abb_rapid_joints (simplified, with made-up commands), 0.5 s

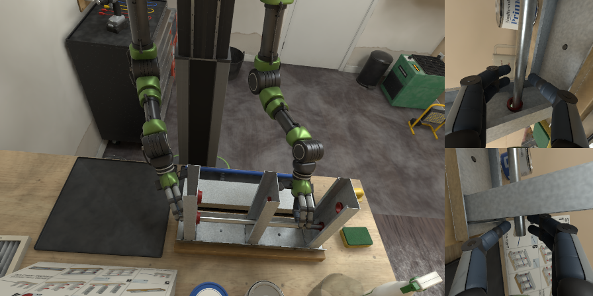R joints -13 -3 91 13 -54 -9, 613 -57 1021, 90 36 -26, 29 -3 96, 27, tips 0 -22 145, 12 22 147, -12 22 147. L joints 17 2 90 11 -66 -23, 640 328 1025, 92 -6 -38, -38 2 -93, 29, tips 0 24 146, 12 -21 146, -12 -22 147. Torso joints 832. Base. Camera 984 -19 1801, -64 10 -76, 4 99 10
T_ROB_R: MoveAbsJ [-12.9,-2.7,90.6,12.6,-54.4,-8.7], v10, fine, tool0;
T_ROB_R: g_MoveTo 27.0;
T_ROB_R: Set_thumb [0.0,-22.1,145.4];
T_ROB_R: Set_index [11.5,21.8,146.5];
T_ROB_R: Set_middle [-11.5,22.3,146.8];
T_ROB_L: MoveAbsJ [17.5,2.3,89.8,10.8,-66.2,-23.4], v10, fine, tool0;
T_ROB_L: g_MoveTo 28.7;
T_ROB_L: Set_thumb [0.0,24.1,145.6];
T_ROB_L: Set_index [11.5,-21.5,146.4];
T_ROB_L: Set_middle [-11.5,-22.0,147.2];
Set_torso [832.3];
Set_base [0.0,0.0,0.0];

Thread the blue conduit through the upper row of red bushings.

T_ROB_R: MoveAbsJ [-12.1,-6.8,96.1,13.1,-55.8,-9.2], v50, fine, tool0;
T_ROB_R: g_MoveTo 31.6;
T_ROB_R: Set_thumb [0.0,-24.0,145.4];
T_ROB_R: Set_index [11.5,23.4,146.6];
T_ROB_R: Set_middle [-11.5,23.2,146.8];
T_ROB_L: MoveAbsJ [18.7,-1.2,95.2,10.9,-68.3,-24.3], v50, fine, tool0;
T_ROB_L: g_MoveTo 30.8;
T_ROB_L: Set_thumb [0.0,24.0,145.6];
T_ROB_L: Set_index [11.5,-22.6,146.4];
T_ROB_L: Set_middle [-11.5,-22.7,146.3];
